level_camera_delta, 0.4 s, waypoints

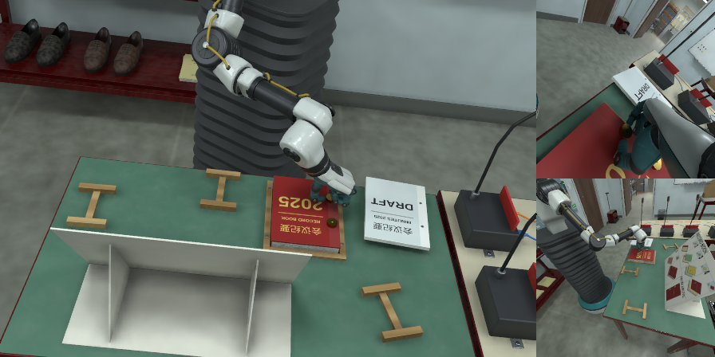R 253 968 1030, -1 100 0, 99 1 15, 15, tips 17 26 106, 17 68 108, 6 43 74, -10 40 66, -22 39 60. Base. Camera 991, 7 66 75, 99 -11 0

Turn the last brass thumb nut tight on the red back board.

R504500500500427500497t500502499i501496500m500500499r500500499l501500499 B500500500
